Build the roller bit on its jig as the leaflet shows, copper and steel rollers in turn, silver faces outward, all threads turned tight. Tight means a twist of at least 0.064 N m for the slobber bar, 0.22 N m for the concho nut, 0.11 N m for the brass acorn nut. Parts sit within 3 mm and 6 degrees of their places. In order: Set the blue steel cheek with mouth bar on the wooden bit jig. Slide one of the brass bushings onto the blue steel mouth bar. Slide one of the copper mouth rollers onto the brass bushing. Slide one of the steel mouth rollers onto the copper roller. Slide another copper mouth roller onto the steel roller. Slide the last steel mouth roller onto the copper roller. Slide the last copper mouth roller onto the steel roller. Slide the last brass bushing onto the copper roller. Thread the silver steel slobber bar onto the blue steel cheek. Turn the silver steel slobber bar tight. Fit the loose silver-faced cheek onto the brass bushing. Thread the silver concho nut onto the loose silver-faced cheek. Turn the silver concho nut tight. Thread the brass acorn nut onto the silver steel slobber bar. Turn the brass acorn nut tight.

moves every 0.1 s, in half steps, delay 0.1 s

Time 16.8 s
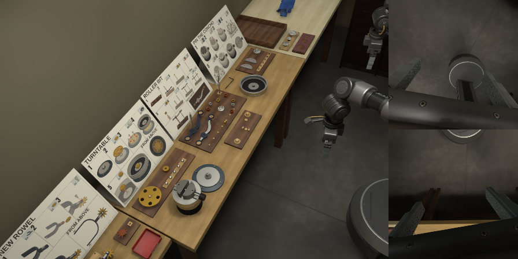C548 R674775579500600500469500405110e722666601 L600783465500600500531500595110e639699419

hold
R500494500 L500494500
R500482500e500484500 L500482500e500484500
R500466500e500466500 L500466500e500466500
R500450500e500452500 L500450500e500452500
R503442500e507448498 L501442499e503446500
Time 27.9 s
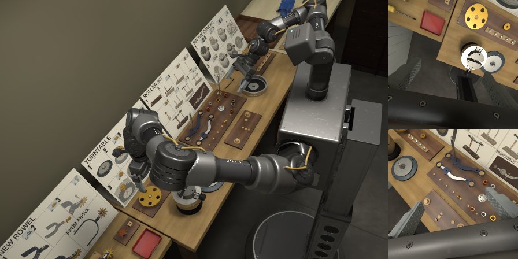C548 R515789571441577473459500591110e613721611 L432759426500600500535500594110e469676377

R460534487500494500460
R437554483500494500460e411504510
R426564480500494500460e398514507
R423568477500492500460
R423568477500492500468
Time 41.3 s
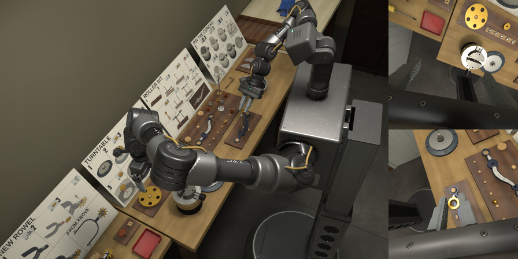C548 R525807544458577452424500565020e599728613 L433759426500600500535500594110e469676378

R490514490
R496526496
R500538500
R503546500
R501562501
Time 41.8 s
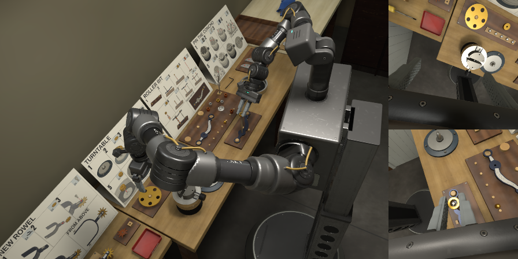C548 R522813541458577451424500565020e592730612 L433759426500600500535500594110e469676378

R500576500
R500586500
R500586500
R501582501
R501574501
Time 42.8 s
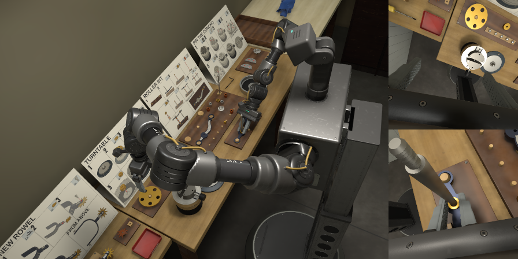C548 R523843541458576451424500565020e584747609 L432759426500600500535500594110e469676378

R500500500500500500514
hold
hold
hold
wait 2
R513490515
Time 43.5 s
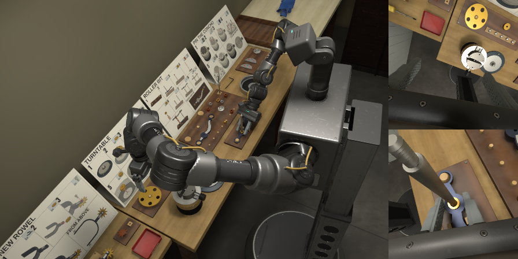C548 R522843541458576451424500565034e584747609 L433759426500600500535500594110e469676378

R524480536
R518474566500506500500
R500476585500512500500
R476482600500518500500
R459490603500522500500
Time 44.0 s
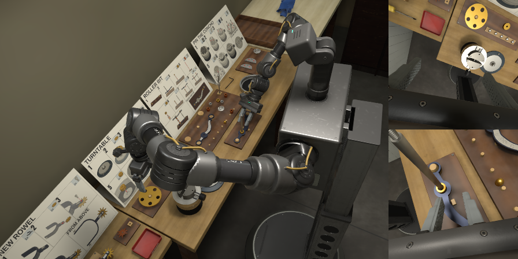C548 R524838557454576455429500571034e594740611 L433759426500600500535500594110e469676378

R449494602500522500500
R449494600500522500500
R457494588501520499500
R466496569500516500500
R480498539500510500500
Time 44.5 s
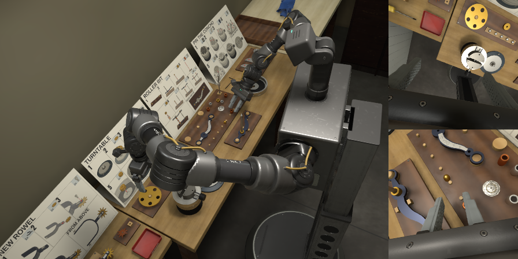C548 R513837578448577462441500581034e594739611 L432759426500600500535500594110e469676378

R492500517
hold
hold
hold
R501514499
R500528497
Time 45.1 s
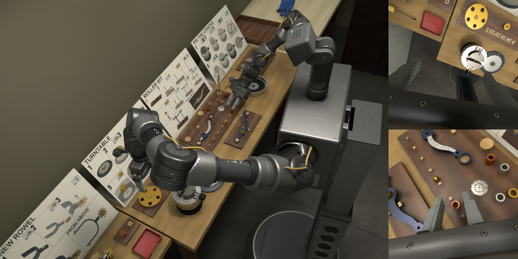C548 R512837582447577464444500583034e594739611 L432759426500600500535500594110e469676378

R500538497
R499536499
R500532500
R500526500
R503516500
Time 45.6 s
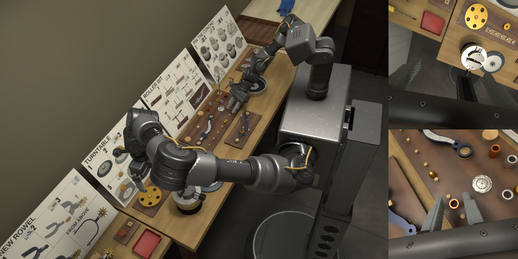C548 R511844581447577463444500583034e590743610 L432759426500600500535500594110e469676378

hold
hold
R500500500501500501466
hold
hold
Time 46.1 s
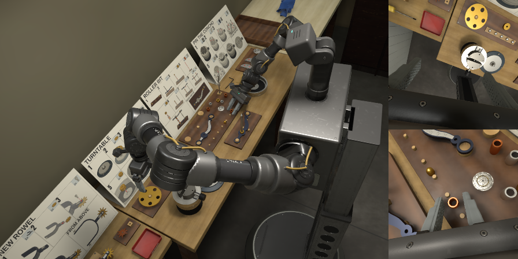C548 R512847582447576464444499583032e590744610 L432759426500600500535500594110e469676378

hold
hold
hold
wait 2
R500476497
R501448493e517464508
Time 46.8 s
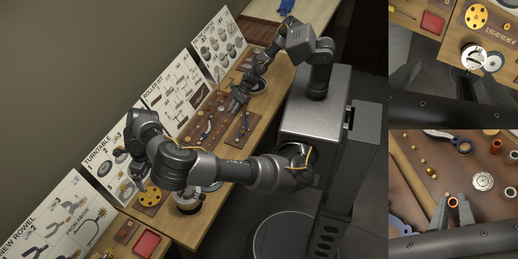C548 R512847582447577464444499583018e590744610 L432759426500600500535500594110e469676378

R509422476500494500500
R521412454499488499500
R529410437499486499500
R531410428500484500500
R535412424500482500500
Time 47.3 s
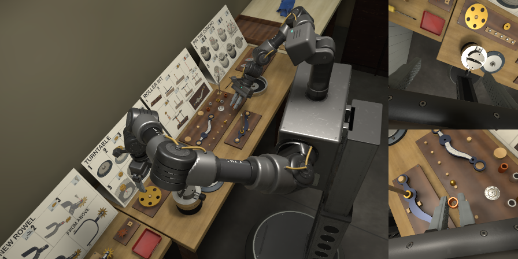C548 R516827572449577461438500579018e597735612 L433759426500600500535500594110e469676378

R534416422500480500500
R534420417499480499500
R533430414499482499500
R530454421499484499500
R522478435500488500500
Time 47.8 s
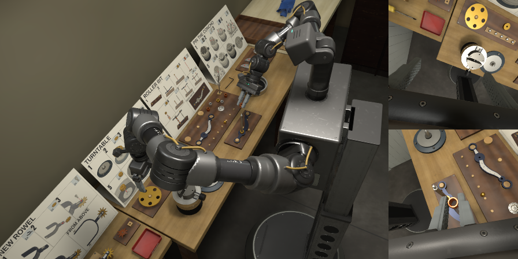C548 R524808552456577454427499568018e605729612 L433759426500600500535500594110e469676378

R511492461
hold
R501500499
hold
hold
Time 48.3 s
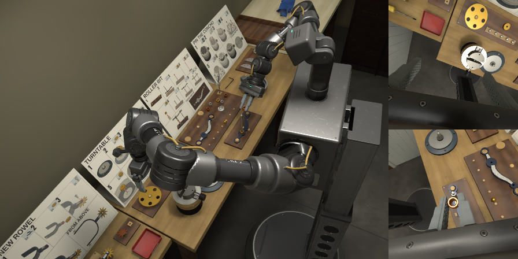C548 R526806546458577452424499565018e603729612 L432759426500600500535500594110e469676378

R493500490
R485502481
R479504475e461498504
R481506480
R487516488
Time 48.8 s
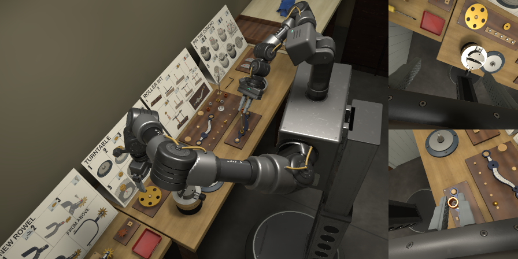C548 R524807542458577452424499565018e599729613 L433759426500600500535500594110e469676378

R496530496
R501548499
R503562500
R500578500
R500590500
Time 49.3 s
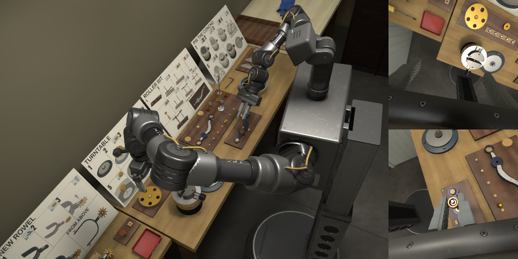C548 R523818541458577452424499565018e593733612 L433759426500600500535500594110e469676378

R500594500
R501590501e471544490
R501570501500500500500
R500546500
R501522499
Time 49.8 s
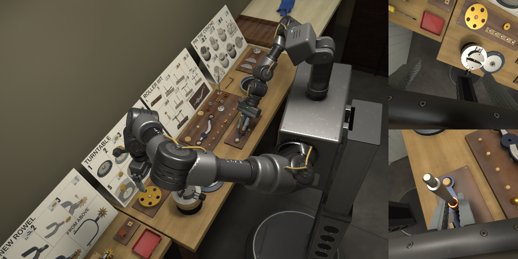C548 R522838541458577451424500565018e586744610 L432759426500600500535500594110e469676377

hold
hold
R500500500500500500516
hold
hold
hold
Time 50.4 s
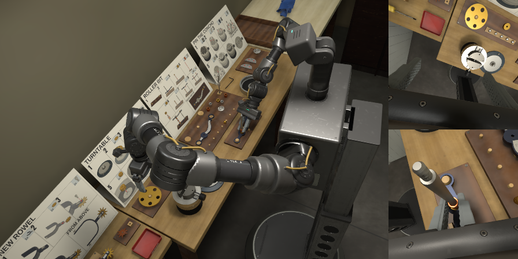C548 R522840541458577451424500565018e586746609 L433759426500600500535500594110e469676378

hold
hold
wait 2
R511490518500522500500
R520480540500548500500
R521476569500574500500
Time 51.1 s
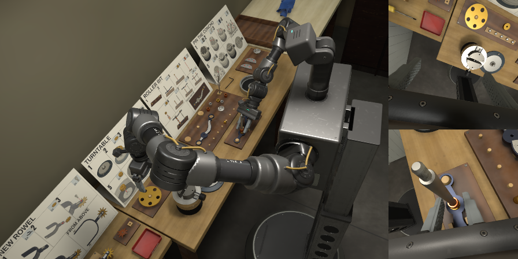C548 R523839542456577453427500568034e587746610 L432759426500600500535500594110e469676377

R510478589500584500500
R489488607500588500500
R466496610500586500500
R445502610501584501500e473510500
R437504603501584501500e446512499
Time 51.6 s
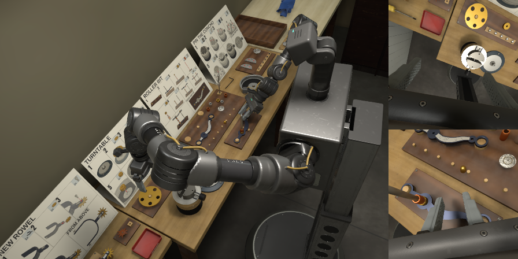C548 R523835564437577491486500599034e601744610 L433759426500600500535500594110e469676378

R436504602501584501500
R439504599500584500500
R440502597500582500500
R443500591501578499500
R451500583503568500500
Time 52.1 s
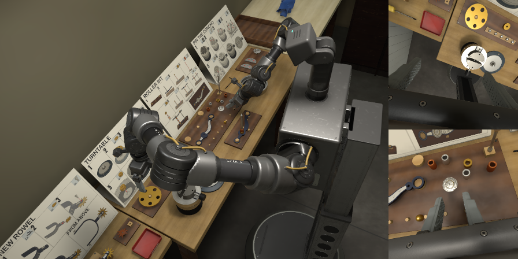C548 R508837589445577533553501585034e585747609 L433759426500600500535500594110e469676378

R459500568503558500500
R476500543501538499500
hold
hold
hold
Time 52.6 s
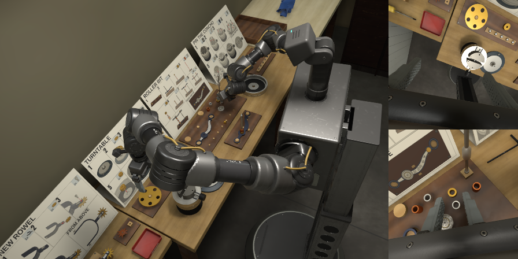C548 R500837602463577553582501557034e569751605 L432759426500600500535500594110e469676378

R500500500
R499506501
R499520501500502500500
R500532500
R500536500
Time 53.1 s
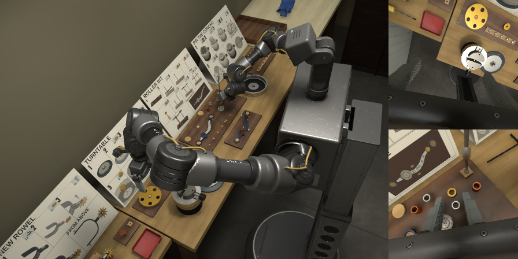C548 R500838603464577553582500557034e568752604 L432759426500600500535500594110e469676378

R500536500
R501532499
R500522497
R500510500
R500504500
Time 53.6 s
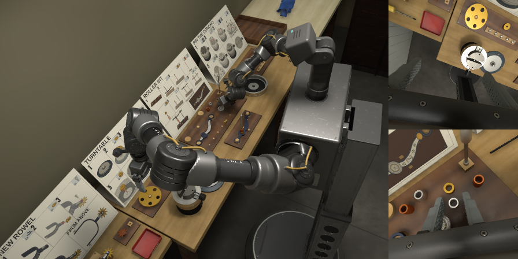C548 R500846602464577553583500556034e567755603 L432759426500600500535500594110e469676378

hold
R501500499500500500466
hold
R500500500
hold
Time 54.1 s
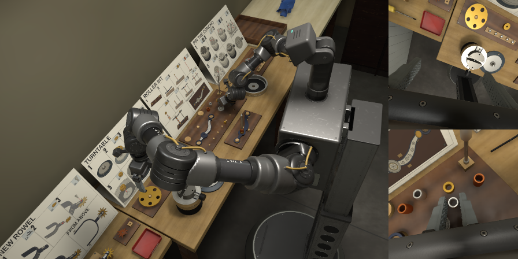C548 R500847602464577553583500556018e567755603 L433759426500600500535500594110e469676378

hold
hold
R501474499
R504448490500494500500
R511428464500466500500
R522424435501436499500
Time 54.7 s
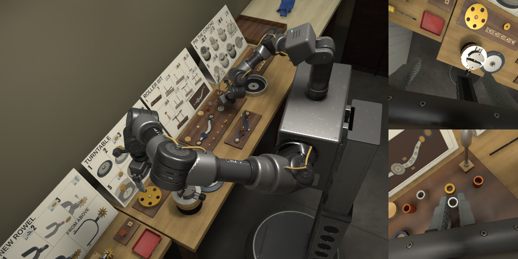C548 R500842602463577553582500557018e569754604 L432759426500600500535500594110e469676378

R536426411499414499500
R540430398499404501500
R543430392499398501500
R540432392500398503500
R541432391499398501500
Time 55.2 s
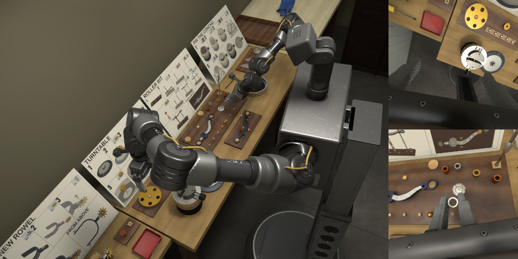C548 R508825581439577519528499596018e593740611 L433759426500600500535500594110e469676378

R545434389499398501500
R554436389497396500500e537458501
R558444393497398500500
R555460409499414499500
R544480429499436499500
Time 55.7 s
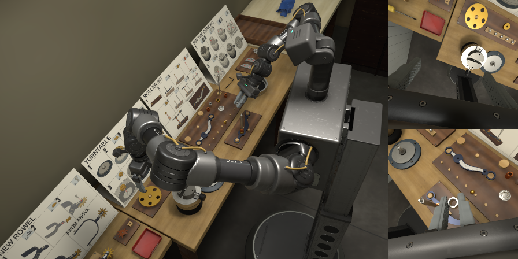C548 R520809555445576466446499584018e606731612 L433759426500600500535500594110e469676378

R524492459499464499500
R509498484
hold
hold
R494502492
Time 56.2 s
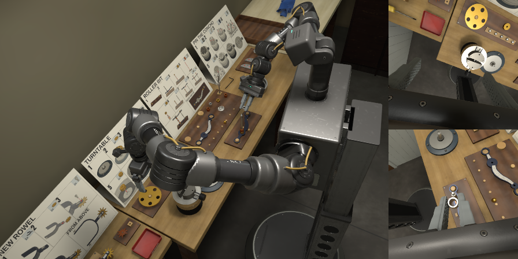C548 R526806546458577451424500565018e604730612 L432759426500600500535500594110e469676378

R487504482
R481504477
R481504477
R488514486
R495526493
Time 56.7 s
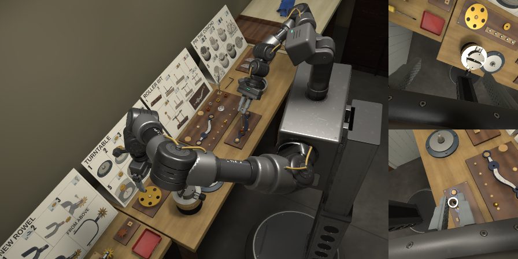C548 R523807542458577451424500565018e598732612 L432759426500600500535500594110e469676378

R500538500
R501548501
R501564501
R500578500
R500584500e479538494
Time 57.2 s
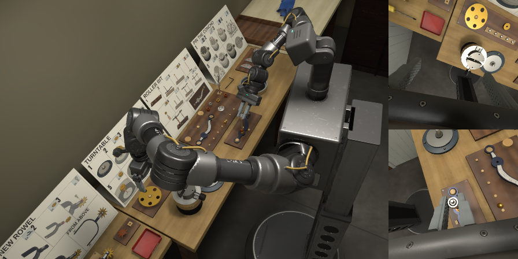C548 R523817541458577451424500565018e595737612 L433759426500600500535500594110e469676378

R500576500e479534494
R500558500e483526495
R501538499
R503518500
hold
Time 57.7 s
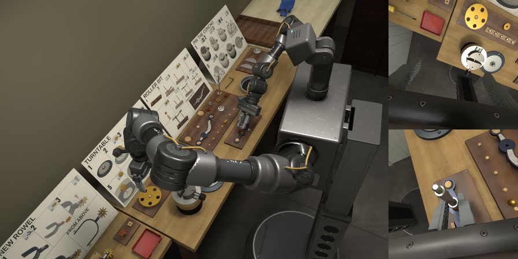C548 R522834541458576451424500565018e590745610 L432759426500600500535500594110e469676378

R500500500
hold
hold
R500500500500500500517
hold
hold
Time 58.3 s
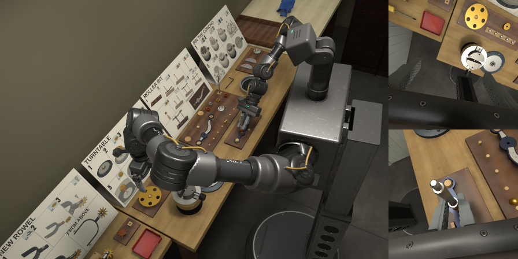C548 R523835541458577451424500565018e590745610 L433759426500600500535500594110e469676378

hold
hold
hold
R512490514
R524482533
R522478564500508500500
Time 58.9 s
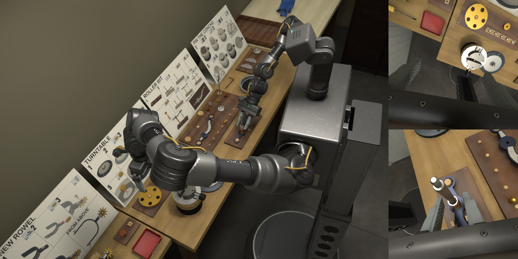C548 R524834543458577451424500565035e591745610 L432759426500600500535500594110e469676378

R509484585500516500500
R488496598500526500500
R471504604500530500500
R463510608500532500500
R462510609500532500500
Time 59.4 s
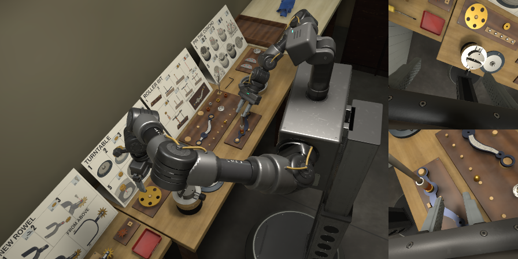C548 R522832565450576459437500577035e602739611 L433759426500600500535500594110e469676378

R463512608501532501500
R463510608501534501500e492500500
R463510608501534501500e486500501
R462510606500534500500
R464512606501532499500
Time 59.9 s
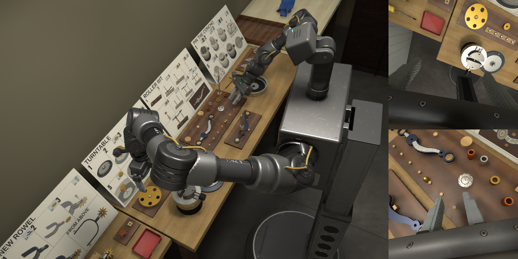C548 R513834591441576474460500592035e601738611 L433759426500600500535500594110e469676378

R464510606501532499500
R470508592501528501500
R476506573501524501500
R487504543
R494500519
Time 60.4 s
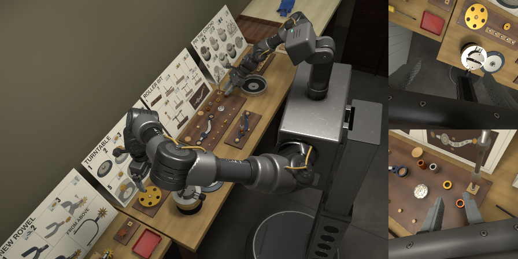C548 R506837613436576489483500598035e597741611 L433759426500600500535500594110e469676377

R500500503500502500500
hold
hold
hold
R500514500
R500528500
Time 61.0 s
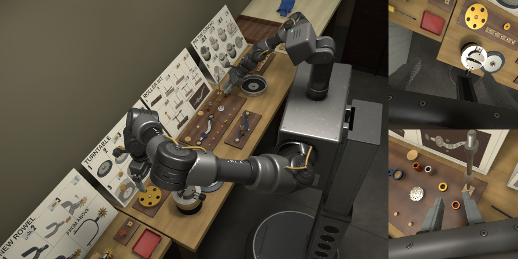C548 R505837614436576490484500599035e596741611 L433759426500600500535500594110e469676377

R500538497
R500536497
R500532500
R500526500
R500516500
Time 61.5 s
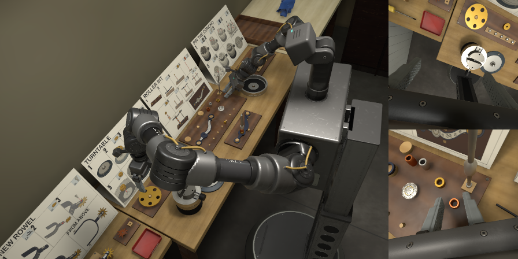C548 R505844614436576490484500599035e593746610 L432759426500600500535500594110e469676377

hold
R500500500501500499500
R500500500501500499466
hold
hold
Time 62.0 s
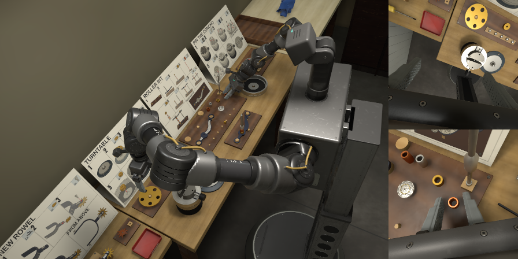C548 R505847614437577490484500599035e592747610 L433759426500600500535500594110e469676377

hold
hold
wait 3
R501476496
R502450489500498500500
R510432463500490500500
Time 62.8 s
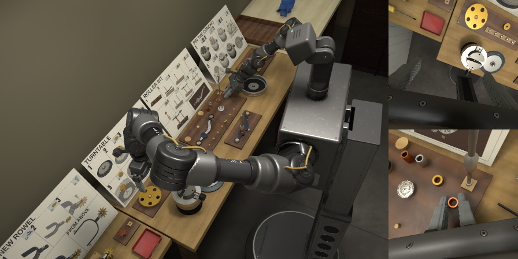C548 R505846614437577490484500599018e592746610 L432759426500600500535500594110e469676377

R520434431500478500500
R529438407500470500500
R531444395497468500500
R533450391497468500500
R531452390499468499500
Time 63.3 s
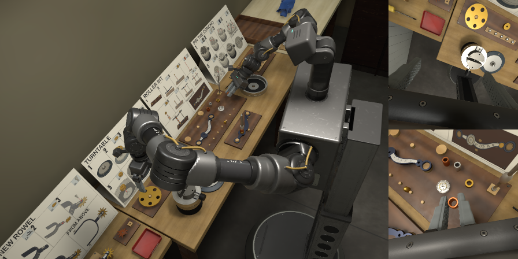C548 R510830598439577480468499595018e602737611 L433759426500600500535500594110e469676378

R531450390500466500500
R533450391500466500500e513480501
R535450388500466500500e504480501
R534452390499468499500
R534450390499468499500
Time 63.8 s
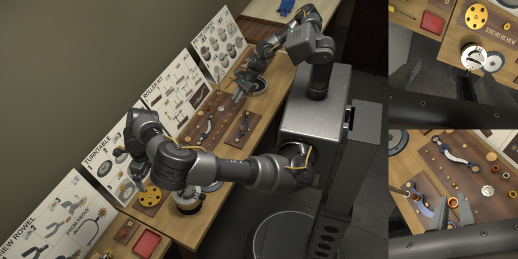C548 R518818572447577465444499583018e607732612 L433759426500600500535500594110e469676378

R533452394499468499500
R529458407499472499500
R523468426499478499500
R513482460500488500500
R506492484500494500500
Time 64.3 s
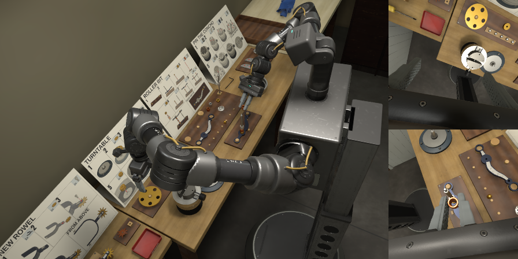C548 R526807548457577453426500567018e604730612 L433759426500600500535500594110e469676378

R501498499
R500500500
hold
R495500493
R488502486
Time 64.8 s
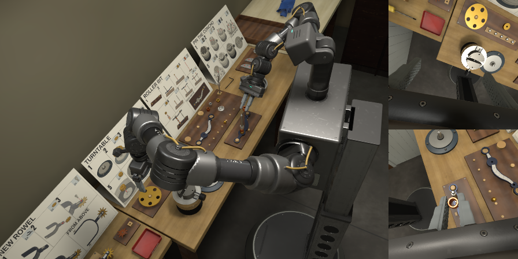C548 R526807546458577452424500565018e603730612 L433759426500600500535500594110e469676378

R482502478
R479504478
R484510482
R491522492
R499538499
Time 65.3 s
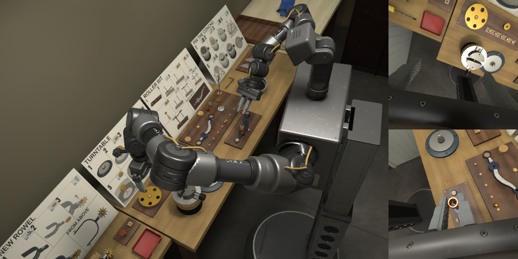C548 R523808542459577452424500565018e597732612 L432759426500600500535500594110e469676378

R503552500
R503566500
R500580500
R500576500e477534492
R500558500
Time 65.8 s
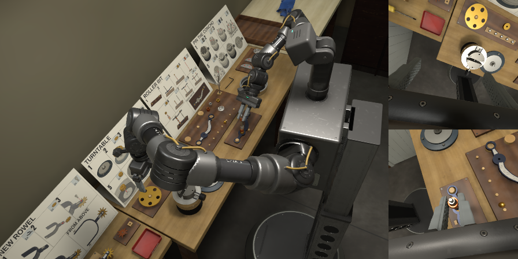C548 R522821541459577452424500565018e594739611 L433759426500600500535500594110e469676378

R500532500
R500514500
hold
hold
hold
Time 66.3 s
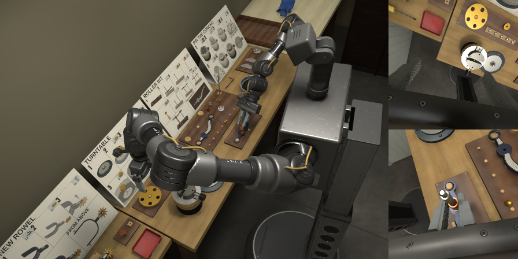C548 R522829541458577452424500565018e591743611 L433759426500600500535500594110e469676377

R500500500500500500516
hold
hold
hold
hold
hold
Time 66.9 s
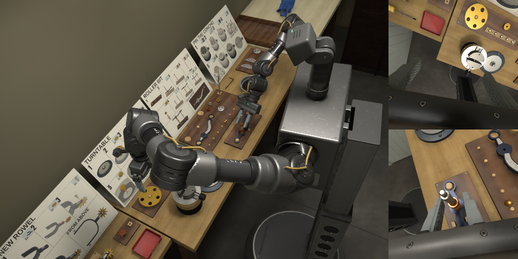C548 R522830541458577452424500565034e591743611 L433759426500600500535500594110e469676378

R513490515
R524480533500502500492
R519478553500508500500
R498486561500516500500
R470500568500528500500
R447510569500534500500
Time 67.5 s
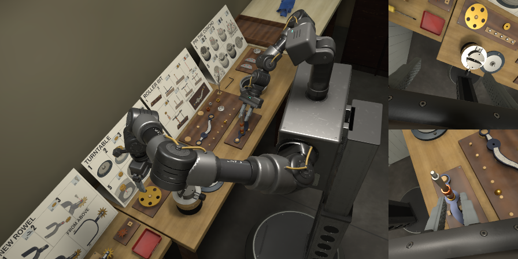C548 R525826550456577454428499569026e599738611 L433759426500600500535500594110e469676378

R436516569500538500500
R433516569499538501500
R438516570500540500500
R439516572500540500500
R438514570501538501500e466508498
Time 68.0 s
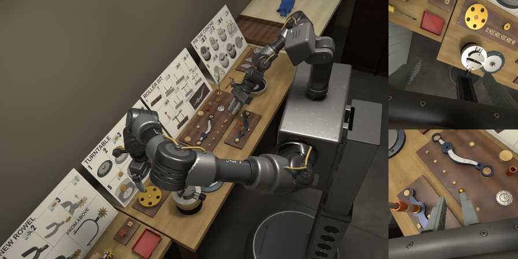C548 R511830567444577469452500588026e597740611 L432759426500600500535500594110e469676377

R438516570501538501500
R436514569501538501500
R438516570500540500500
R439516572500540500500
R443516570500538500500
